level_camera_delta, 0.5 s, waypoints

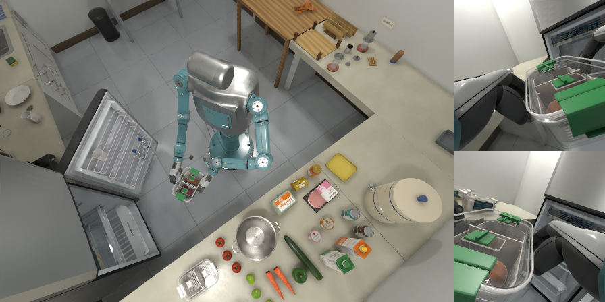R -391 1266 284, 13 85 -51, -56 -36 -74, 26, tips 14 27 124, 21 68 125, 4 68 125. L -250 1268 240, -48 85 -21, 24 36 90, 29, tips 15 -25 124, 21 -70 126, 4 -69 125. Base. Camera 1974, -5 93 36, 100 6 0

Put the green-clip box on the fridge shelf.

R502498499500500500501t501500500i500500500m500500500 L499498501500501500502t500501500i501498500m500500500 B655500501
